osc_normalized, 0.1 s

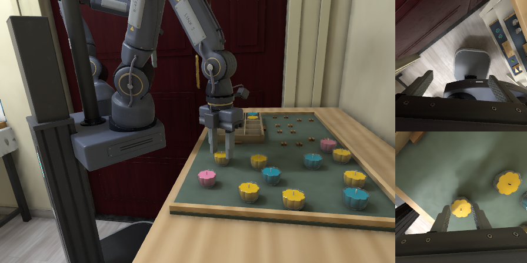R 148 -485 896, 0 0 -100, 10 -100 0, 43. L 307 162 1097, 0 0 -100, 0 -100 0, 110. Base. Camera -286 -938 1166, 59 74 -32, 77 -63 -5

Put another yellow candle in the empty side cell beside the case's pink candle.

[-0.001, 0.000, 0.023, 0.000, 0.000, 0.000, 0.40, 0.000, 0.000, 0.000, 0.000, 0.000, 0.000, -1.00, 0.000, 0.000, 0.000]
